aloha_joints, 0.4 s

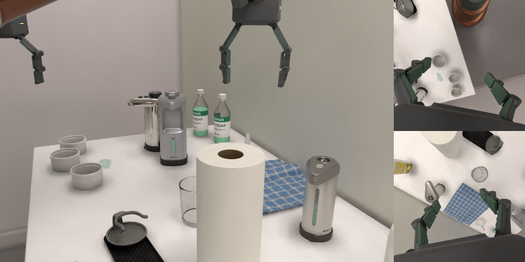R joints 106 27 103 86 72 94 95, 483 -647 381, -1 1 -100, 12 99 0, 110. L joints 92 37 -62 106 100 -99 89, 511 -11 347, 0 0 -100, 0 100 0, 138. Torso joints 528. Camera -337 -697 531, 93 20 -32, 21 -98 -1
[1.602, 0.640, -1.088, 1.851, 1.738, -1.732, 1.560, 1.00, 1.848, 0.464, 1.797, 1.506, 1.264, 1.632, 1.662, 0.80, 0.528]

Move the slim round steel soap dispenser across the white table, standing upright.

[1.602, 0.639, -1.089, 1.850, 1.738, -1.733, 1.560, 1.00, 1.684, 0.744, 1.863, 1.121, 1.354, 1.613, 1.852, 0.80, 0.529]
